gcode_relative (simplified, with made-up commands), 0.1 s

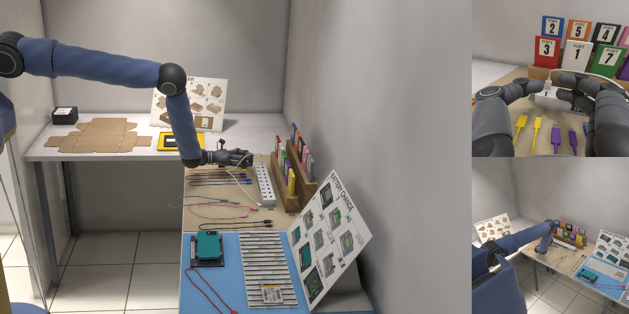R 393 -1124 80, 19 -98 -5, -98 -19 6, 20, tips 0 -22 159, 15 20 160, -15 21 160. Base. Camera -1654 -1014 1012, 91 -2 -42, -1 -100 3

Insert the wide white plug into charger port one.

G91 G1 X-0.4 Y7.2 Z6.7 A1.8 B-0.2 C-0.4 S20.4
